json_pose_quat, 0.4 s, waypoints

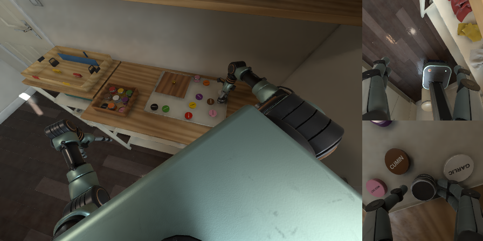R 387 -592 896, -3 12 -99, 26 -96 -12, 61, tips 0 -40 146, 12 38 146, -12 38 146. L 544 237 896, 0 0 -100, 0 -100 0, 126, tips 0 75 145, 12 -74 147, -12 -74 147. Base. Camera 106 -40 1574, 39 -28 -88, -58 -82 0
{"right": {"position": [0.387, -0.592, 0.896], "rotation": [0.060, -0.989, -0.134, 0.009], "gripper": 0.061, "thumb": [0.000, -0.040, 0.146], "index": [0.012, 0.038, 0.146], "middle": [-0.012, 0.038, 0.146]}, "left": {"position": [0.544, 0.237, 0.896], "rotation": [0.001, -1.000, 0.000, 0.001], "gripper": 0.126, "thumb": [0.000, 0.075, 0.145], "index": [0.012, -0.074, 0.147], "middle": [-0.012, -0.074, 0.147]}, "base": [0.000, 0.000, 0.000]}

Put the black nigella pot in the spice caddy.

{"right": {"position": [0.385, -0.594, 0.894], "gripper": 0.033, "thumb": [0.000, -0.030, 0.145], "index": [0.012, 0.030, 0.146], "middle": [-0.012, 0.030, 0.146]}, "base": [0.000, 0.000, -0.001]}
